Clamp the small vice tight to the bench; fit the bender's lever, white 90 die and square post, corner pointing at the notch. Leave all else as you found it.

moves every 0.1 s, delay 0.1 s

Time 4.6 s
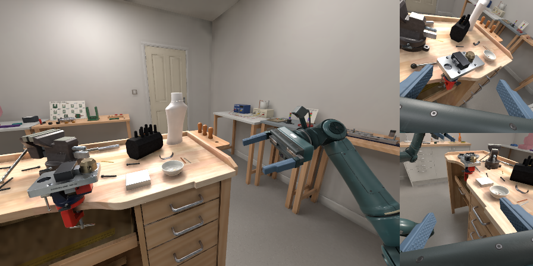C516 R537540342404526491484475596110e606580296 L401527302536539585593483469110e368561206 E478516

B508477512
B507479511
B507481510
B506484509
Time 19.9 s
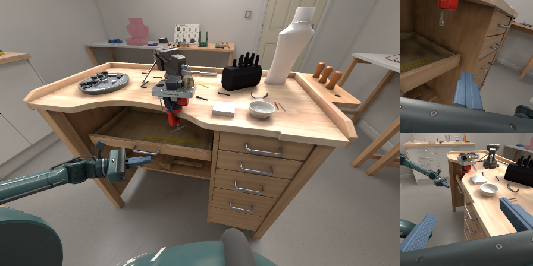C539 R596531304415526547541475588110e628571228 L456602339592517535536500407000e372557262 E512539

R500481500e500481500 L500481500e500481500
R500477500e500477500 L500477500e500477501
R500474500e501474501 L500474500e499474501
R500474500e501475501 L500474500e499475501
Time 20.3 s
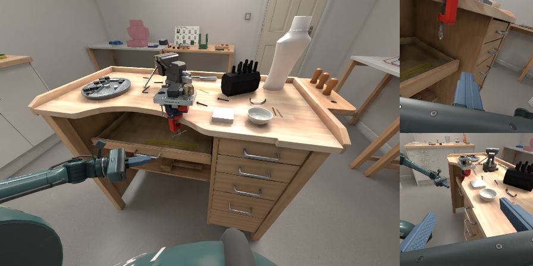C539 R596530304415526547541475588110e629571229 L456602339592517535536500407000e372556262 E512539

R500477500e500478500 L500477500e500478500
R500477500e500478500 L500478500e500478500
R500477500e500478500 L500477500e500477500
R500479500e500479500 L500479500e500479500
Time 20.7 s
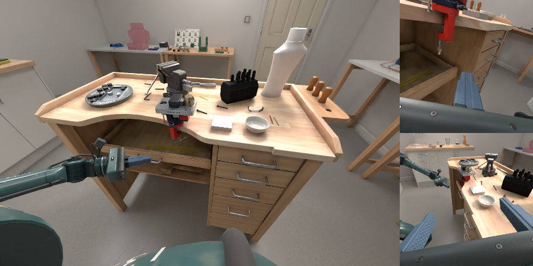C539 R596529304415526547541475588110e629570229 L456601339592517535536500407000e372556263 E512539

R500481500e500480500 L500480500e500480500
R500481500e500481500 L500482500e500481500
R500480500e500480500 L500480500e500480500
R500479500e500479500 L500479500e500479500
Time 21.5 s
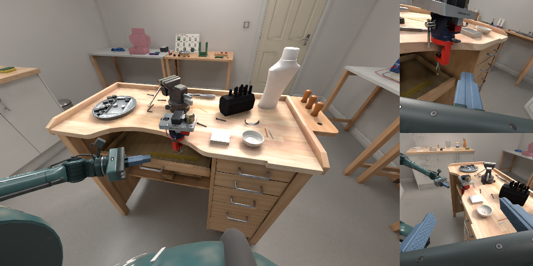C539 R596529304415526547541475588110e629570229 L456601339592517535536500407000e372555263 E512539

R500480500e500480500 L500480500e500480500
R500481500e499481500 L500481500e500481500
R500480500e500480500 L500480500e500480500
R500480500e500480500 L500480500e500480500
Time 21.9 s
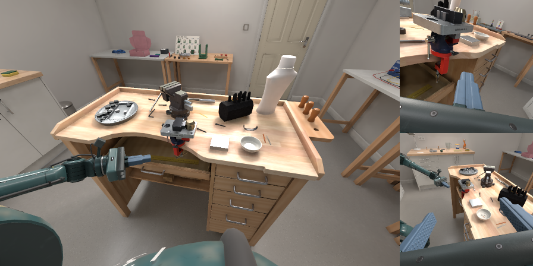C539 R596529304415526547541475588110e629569229 L456601339592517535536500407000e372554263 E512539

R500480500e500480500 L500480500e500480500
R500480500e499480500 L500480500e500480500
R500479500e500478500 L500479500e500479500
R500479500e500479500 L500479500e500479500
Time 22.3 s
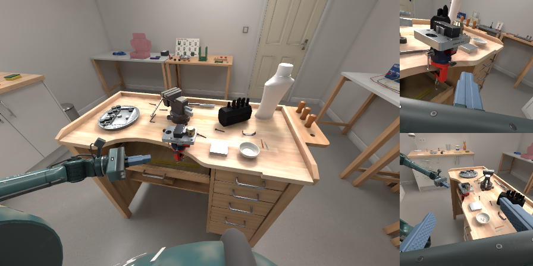C539 R596529304415526547541475588110e629570229 L456601339592517535536500407000e372555263 E512539

R500483500e499482499 L500483500e501483500
R500487500e498486499 L500487500e501487500
R500493500e498492499 L500493500e501493500
hold
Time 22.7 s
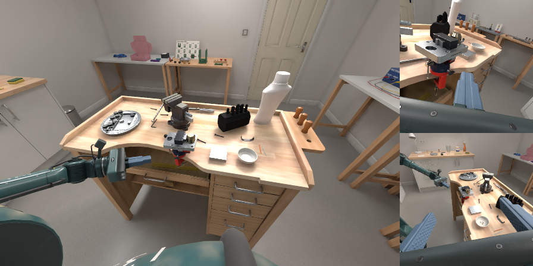C539 R596531304415526547541475588110e628571229 L456602339592517535536500407000e372557262 E512539

hold
hold
hold
hold
hold
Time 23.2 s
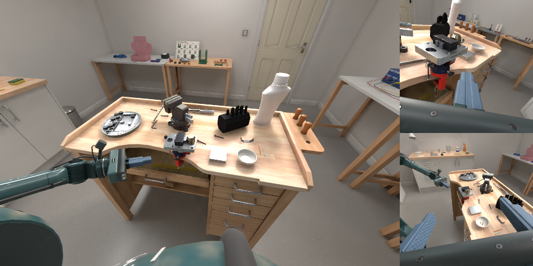C539 R596531304415526547541475588110e628571228 L456603339592517535536500407000e372557262 E512539

B500502498
B500506496
B499510493
B499513490
B499516487
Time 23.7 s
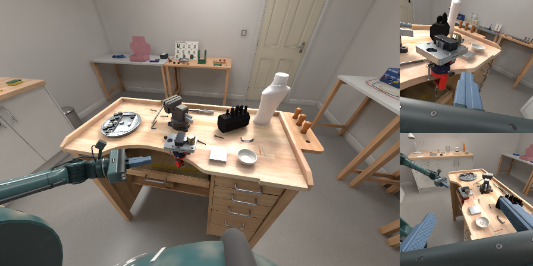C539 R596531304415526547541475588110e628571228 L456603339592517535536500407000e372557262 E512539

B499519485
B498522483
B498525480
B498528478
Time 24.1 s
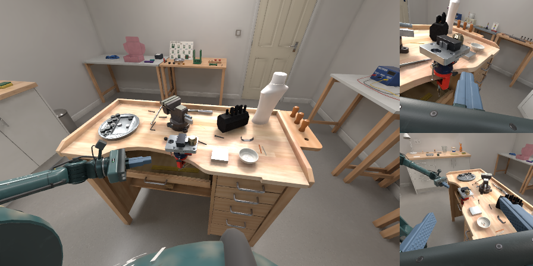C539 R596531304415526547541475588110e628571228 L456603339592517535536500407000e372557262 E512539

B499530476
B499532475
B498534473
B498536472
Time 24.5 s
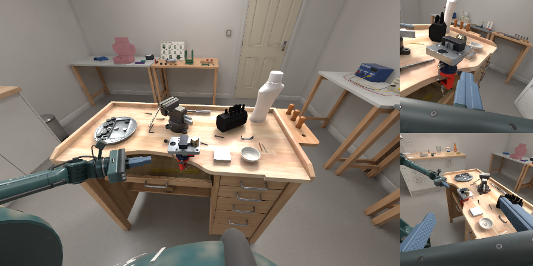C539 R596531304415526547541475588110e627571228 L456603339592517535536500407000e371557264 E512539

B498538470
B498539469
B498540468
B498540468
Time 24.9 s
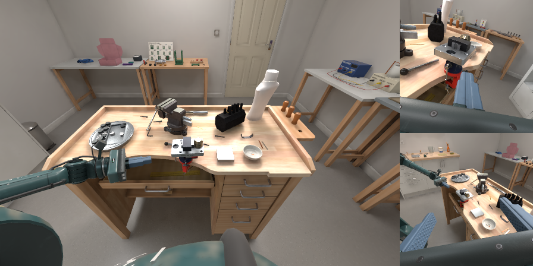C539 R596531304415526547541475588110e628571228 L456603339592517535536500407000e372557262 E512539

B498542468
B498541468
B498542468
B498541468
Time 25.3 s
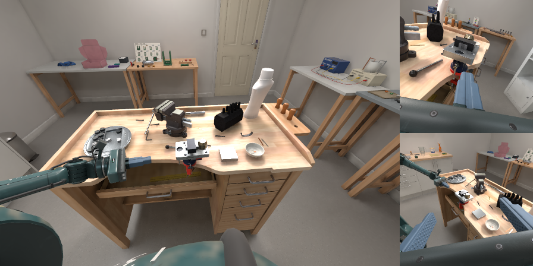C539 R596531304415526547541475588110e628571228 L456603339592517535536500407000e372557263 E512539

B498540469
B498538469
B498537470
B498535472
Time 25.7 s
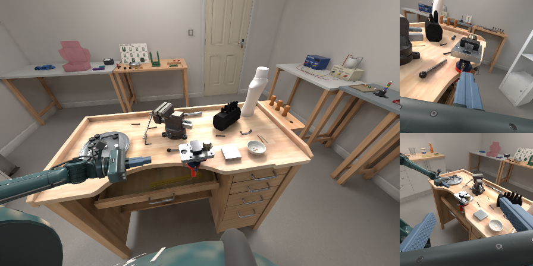C539 R596531304415526547541475588110e628571228 L456603339592517535536500407000e372557263 E512539

B498534473
B498532475
B498530477
B499527479
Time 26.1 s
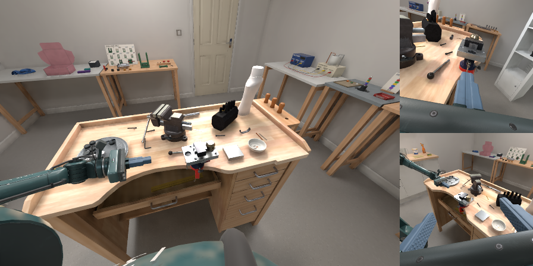C539 R596531304415526547541475588110e627571228 L456603339592517535536500407000e371557264 E512539

B499524481
B499521483
B499518486
B499515488
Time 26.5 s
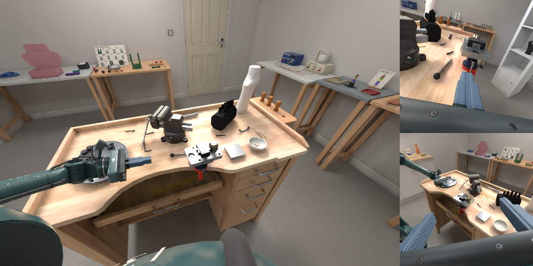C539 R596531304415526547541475588110e628571228 L456603339592517535536500407000e372557262 E512539

B499512490
B499509493
B499505496
hold
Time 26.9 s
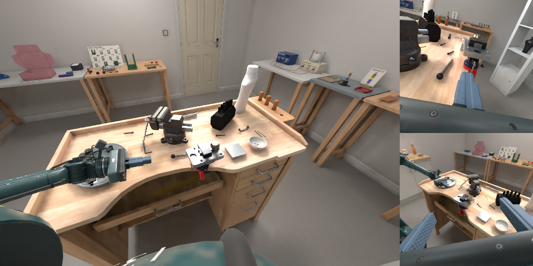C539 R596531304415526547541475588110e628571228 L456603339592517535536500407000e372557262 E512539

hold
hold
hold
hold
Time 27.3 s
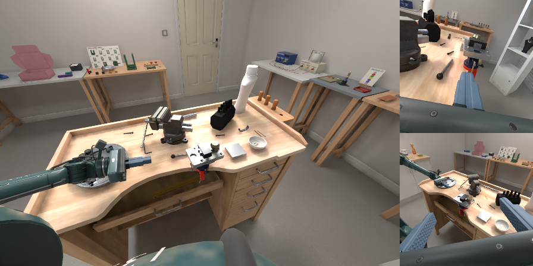C539 R596531304415526547541475588110e628571228 L456603339592517535536500407000e372557262 E512539

E501501
E508506
E513510
E513510
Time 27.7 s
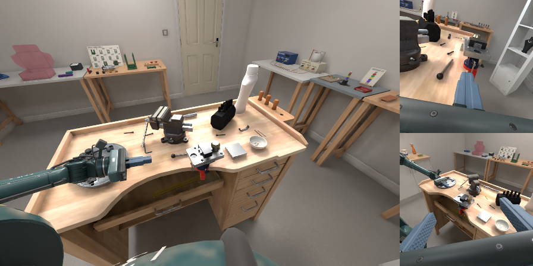C539 R596531304415526547541475588110e628571228 L456603339592517535536500407000e372557263 E512539

hold
hold
hold
hold
